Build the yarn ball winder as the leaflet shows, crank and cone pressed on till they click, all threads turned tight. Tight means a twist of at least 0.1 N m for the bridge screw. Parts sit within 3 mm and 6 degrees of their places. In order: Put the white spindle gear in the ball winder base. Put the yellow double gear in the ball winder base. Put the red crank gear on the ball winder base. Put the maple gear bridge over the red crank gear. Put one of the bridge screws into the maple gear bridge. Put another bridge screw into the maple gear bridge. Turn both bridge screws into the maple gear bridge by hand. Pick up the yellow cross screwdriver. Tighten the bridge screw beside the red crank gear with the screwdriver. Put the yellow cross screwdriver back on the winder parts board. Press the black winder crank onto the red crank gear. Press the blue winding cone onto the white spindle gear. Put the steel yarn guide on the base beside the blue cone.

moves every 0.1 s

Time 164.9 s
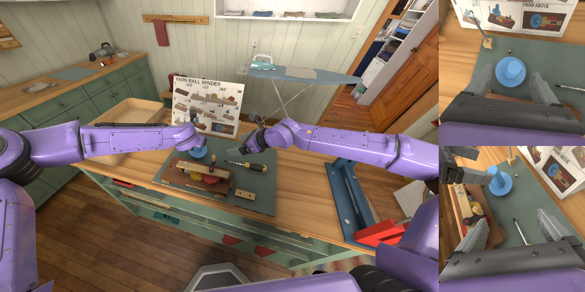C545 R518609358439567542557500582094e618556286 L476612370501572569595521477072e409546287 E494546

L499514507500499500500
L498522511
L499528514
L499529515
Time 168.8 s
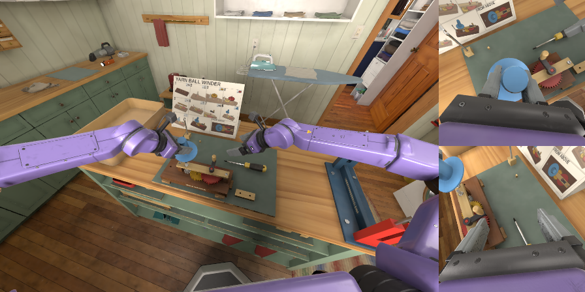C545 R518609358439567542557500582094e618556286 L469601348542572555563521425039e383549264 E494546

L498515492
L499514496
hold
hold
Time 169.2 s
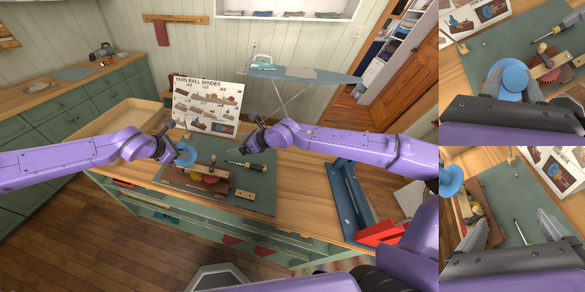C545 R518609358439567542557500582094e618556286 L469605346543572554561520424039e382551263 E494546

L500501500
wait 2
L500500500
L499501499501500500500
L499503499
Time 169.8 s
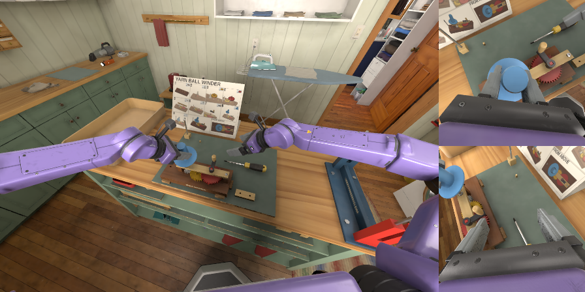C545 R518609358439567542557500582094e618556286 L469606346543572554561520424039e382551264 E494546

L499505499
L499506500
L500506500
L500507500
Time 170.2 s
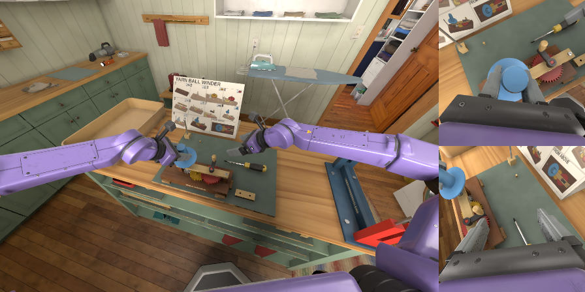C545 R518609358439567542557500582094e618556286 L469607346543572554561521424039e381551264 E494546

L500508500
L500507500
L500507500
L500507500
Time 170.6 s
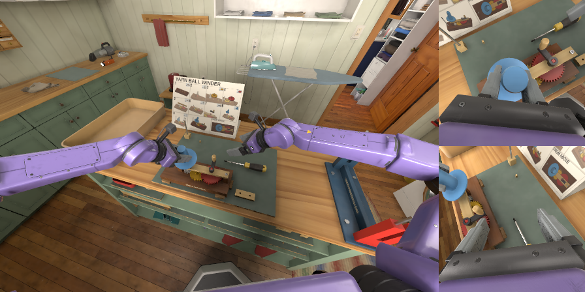C545 R518609358439567542557500582094e618556286 L469609346543572554561521424039e381552264 E494546

L500508500
L500508500
L500510500
L500512501
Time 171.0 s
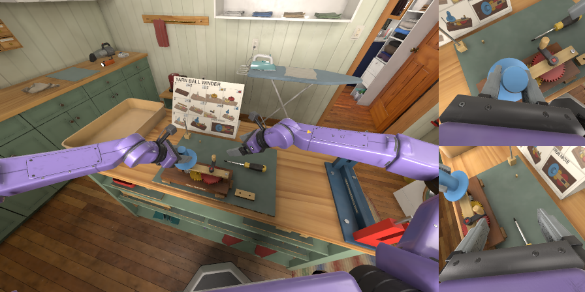C545 R518609358439567542557500582094e618556286 L468610346543572555561522424039e381552265 E494546

L500514501
L500515501
hold
hold
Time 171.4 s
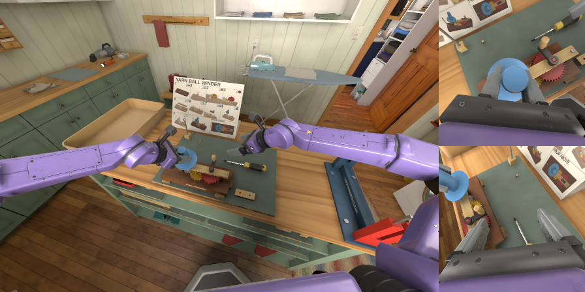C545 R518609359439567543557500582094e618556287 L468610347543571556561522424039e381553265 E494546

L500502503499500500500
hold
hold
hold
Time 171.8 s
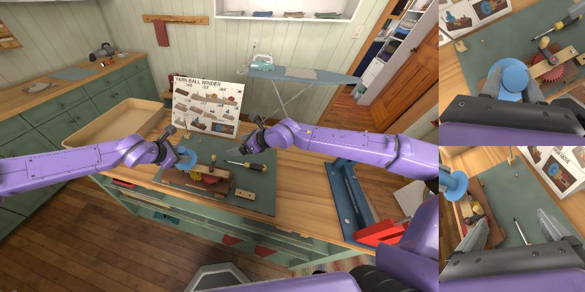C545 R518609358439567542557500582094e618556286 L469610346543572555561521424039e381552264 E494546

hold
hold
L500500501500500500500
hold
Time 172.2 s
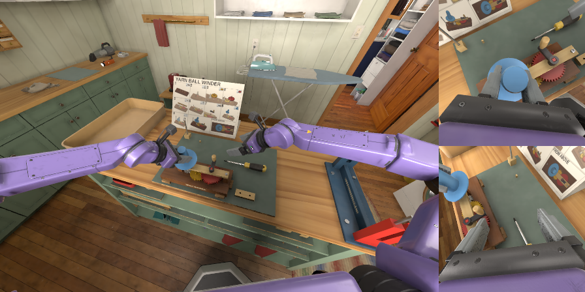C545 R518609358439567542557500582094e618556286 L469610346543572554561521424039e381552264 E494546

hold
hold
L500500500
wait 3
L500500500500500500522
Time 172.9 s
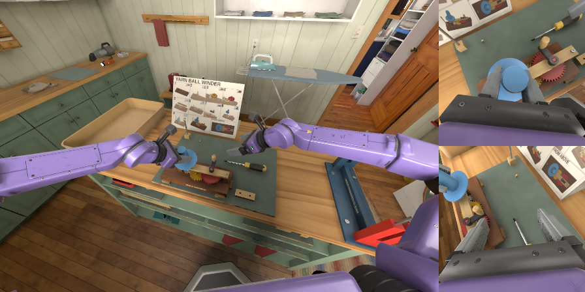C545 R518609358439567542557500582094e618556286 L469610346543572554561521424042e381552264 E494546

hold
hold
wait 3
R500492500 L498493497
R500483500 L495485494
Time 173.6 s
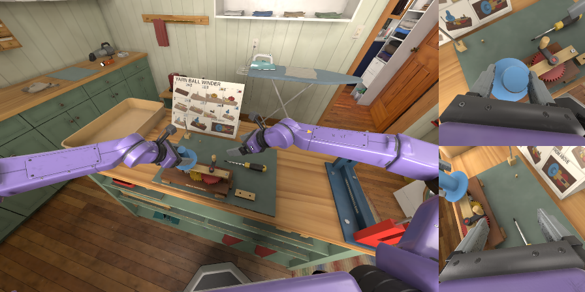C545 R518608358439567542557500582094e618555286 L468609345543572554561521424061e381552264 E494546

R500467500 L490471488
R500455499 L486460484500500499533
R500446499 L484452486498498497500
R499443499 L484450492497496493500
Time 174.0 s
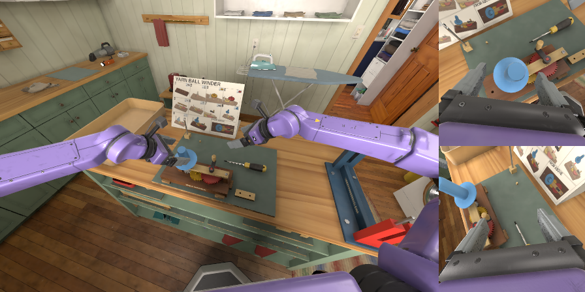C545 R519595358439567542557500582094e618553284 L464598342544572554562520424094e378551257 E494546

R500447500 L484451505495494489500
R500454501 L485454517494493486500
R500464501 L486460524494493486500
R499474500 L488466526494493487500
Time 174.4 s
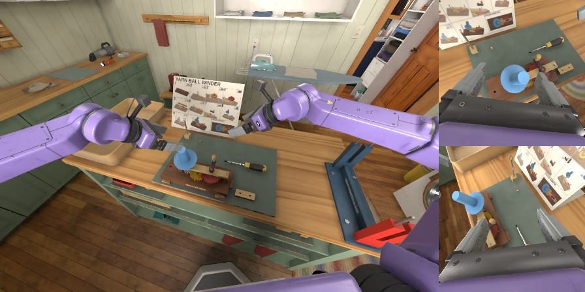C545 R519582359439567542557500582094e618549283 L460585346549569554569507428094e377551254 E494546

R499484500 L491474523496495491500
L493482519497496494500
L496490512
hold
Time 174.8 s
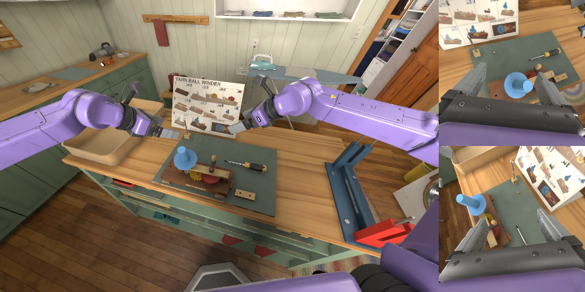C545 R518579358439567542557500582094e617547283 L458579351551567553572500431094e378550256 E494546

L499497503
hold
hold
hold
L500500500 B500500499
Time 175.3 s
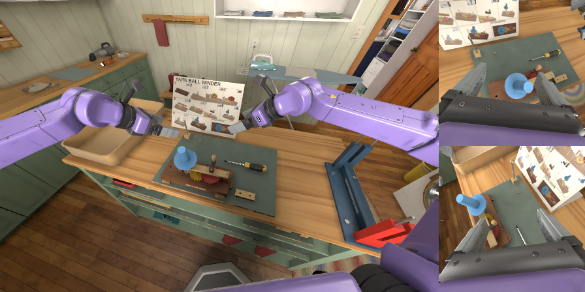C545 R518579358439567542557500582094e617547283 L458579352551567553572500431094e378550256 E494546

B496500489
B491500471
R502500498 L502500499 B484501452
R504498497 B481501441
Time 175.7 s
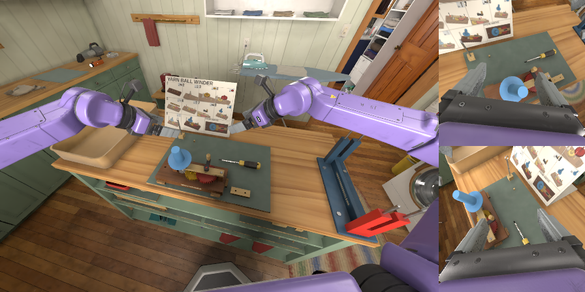C545 R519579358439567542557500582094e618547282 L458579351552567553572499431094e379550255 E494546

R505499497 B480501440
B484501450
B489500467
R496501502
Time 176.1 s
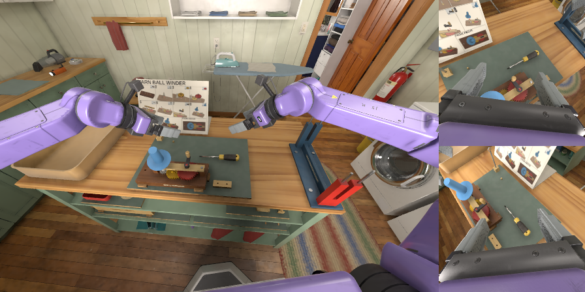C545 R519579358439567543557500582094e617548283 L458579352551567554572500431094e377550257 E494546

R495501503 L496501502
hold
hold
hold
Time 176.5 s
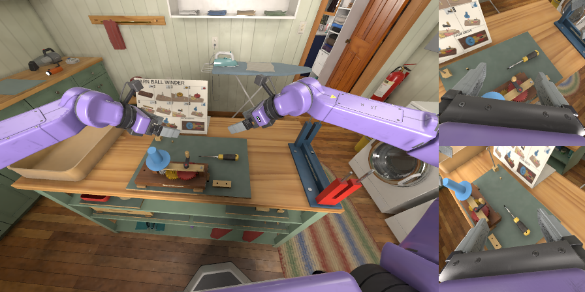C545 R518579358439567542557500582094e617547282 L458579352551567553572499431094e378550256 E494546

hold
hold
hold
L493503505500499500500
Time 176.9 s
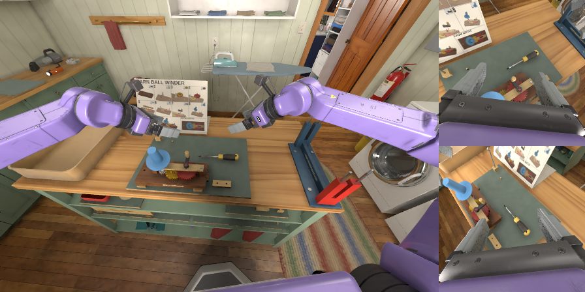C545 R518579358439567542557500582094e617548283 L458579352551567553572500431094e378550256 E494546

L486508511500498500500
L474517521499494500500
L463527529499489500460
L454536536498483501460
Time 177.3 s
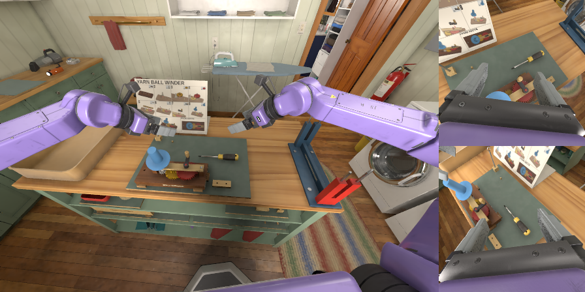C545 R518579358439567542557500582094e617548283 L452583356549567555575499434073e378551257 E494546

L449541540498478501463
L448542541498475502500
L449543540498473502500
L449543540498473502500
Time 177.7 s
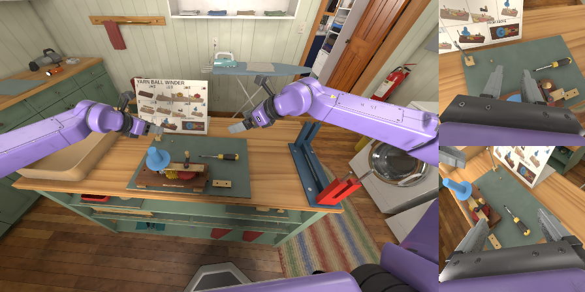C545 R518579358439567542557500582094e617548283 L437595368535569563588499453036e379553259 E494546

L450543541498472501500
L451543542498474501500
L453543542499475501500
L459539539499480501500
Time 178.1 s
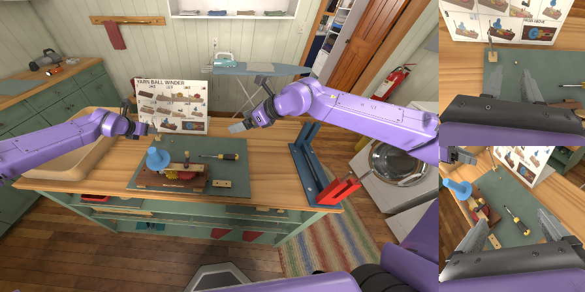C545 R518579358439567542557500582094e617547283 L422608380516571568598499478036e382554266 E494546

L467534536499484501500
L478526530500490501500
L487519523500494501500
L494511515
